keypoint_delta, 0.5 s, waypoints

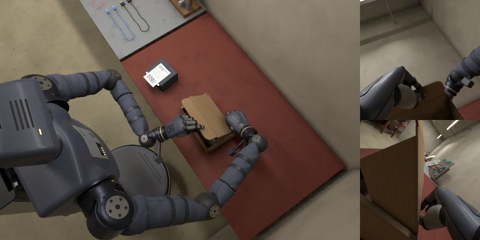R 187 1061 343, -6 93 36, -54 -34 77, 0, tips 14 37 125, 16 57 126, 6 43 74, -10 41 66, -21 39 60. L 47 920 268, 92 36 16, -32 92 -21, 0, tips 17 -44 122, 16 -55 126, 7 -44 65, -10 -41 58, -22 -41 52. Base. Camera 1115, -4 95 31, 100 4 0

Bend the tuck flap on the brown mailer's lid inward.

R500502500499500500498500500t501502499i500499499m500500500r500500500l500500500 L514570509518441512509438506t502479490i506530484m500499499r499498498l500499499 B500500500
